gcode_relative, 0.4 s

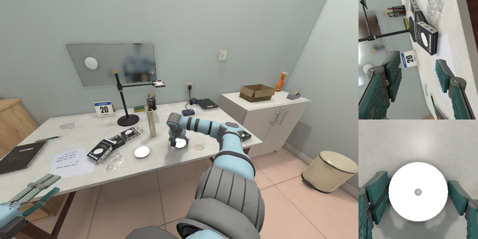R 328 -566 23, 9 -39 -91, -98 -22 0, 81. L 567 -63 113, 38 -89 -25, 4 28 -96, 49. Camera 63 -79 534, 41 -74 -53, -88 -48 0

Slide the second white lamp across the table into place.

T1 G91 G1 X-0.6 Y0.0 Z-1.7 A-0.1 B0.2 C0.0 S71.3
